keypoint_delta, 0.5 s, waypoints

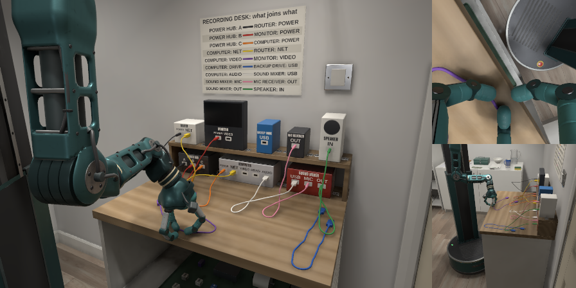R -109 430 667, 0 100 0, -100 0 -3, 23, tips 0 -20 137, 17 10 136, -17 10 136. Base. Camera 430, -1 26 97, 100 2 0

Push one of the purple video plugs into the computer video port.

R500479500505501500496501500t500499500i501501500m499501500 B500500500
